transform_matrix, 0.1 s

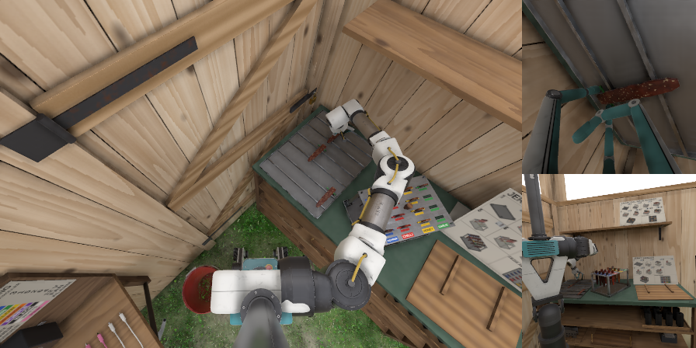R 770 -450 15, 37 -38 -85, 33 91 -26, 51, tips 0 -26 200, -38 -22 122, -23 13 200. Base. Camera 54 -10 1034, 41 0 -91, -1 -100 0
matrix: -0.868 0.335 0.368 0.770 0.188 0.905 -0.380 -0.450 -0.460 -0.261 -0.849 0.015; gripper: 0.051; thumb: 0.000 -0.026 0.200; index: -0.038 -0.022 0.122; middle: -0.023 0.013 0.200
base: 0.000 0.000 0.000

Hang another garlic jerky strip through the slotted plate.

matrix: -0.867 0.335 0.368 0.770 0.188 0.905 -0.380 -0.450 -0.460 -0.261 -0.849 0.015; gripper: 0.046; thumb: 0.000 -0.022 0.200; middle: -0.019 0.011 0.200
